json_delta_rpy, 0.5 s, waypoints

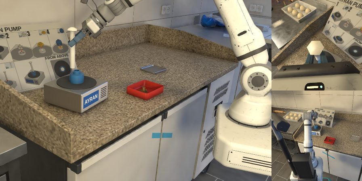R 754 29 259, 65 32 -68, 44 -90 0, 19. Camera 226 1089 535, 22 -90 -36, -96 -27 7

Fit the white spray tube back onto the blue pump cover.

{"arm": {"position": {"x": -3.6, "y": -31.6, "z": -11.5}, "rotation": {"roll": 0.0, "pitch": 0.0, "yaw": -2.4}, "grip": 0.00}}
